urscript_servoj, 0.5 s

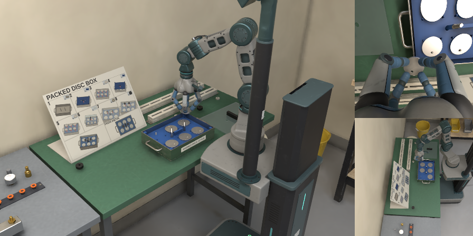R joints 62 -78 6 121 0 53 -19, 440 -59 88, 0 0 -100, 82 57 0, 37, tips 0 -28 156, 28 0 156, 0 27 156, -27 0 156. Torso joints 577. Base. Camera -650 1221 1022, 57 -64 -51, -74 -67 0
servoj([1.0758, -1.3615, 0.1124, 2.1151, 0.0042, 0.9170, -0.3252])
rq_move(197)
set_thumb([0.000, -0.028, 0.156])
set_index([0.028, 0.000, 0.156])
set_middle([0.000, 0.027, 0.156])
set_ring([-0.027, 0.000, 0.156])
set_torso([0.577])
set_base([0.000, 0.000, 0.0000])

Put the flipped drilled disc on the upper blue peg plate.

servoj([0.8421, -1.4762, 0.1292, 2.0898, -0.0056, 0.9244, -0.2054])
rq_move(220)
set_thumb([0.000, -0.025, 0.155])
set_index([0.021, 0.000, 0.154])
set_middle([0.000, 0.020, 0.153])
set_ring([-0.020, 0.000, 0.153])
set_base([0.000, 0.000, 0.0001])
